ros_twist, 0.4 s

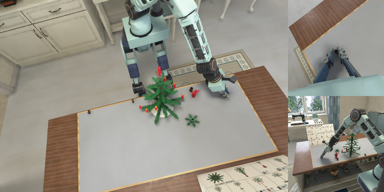R 565 351 44, 25 51 -83, 90 -44 0, 17. Camera 842 -82 849, -44 -1 -90, 23 97 -13

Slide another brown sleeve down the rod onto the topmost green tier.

twist: {linear: {x: 0.004, y: -0.069, z: 0.161}, angular: {x: 0.00, y: 0.00, z: -0.31}}
gripper: {position: 0.000}
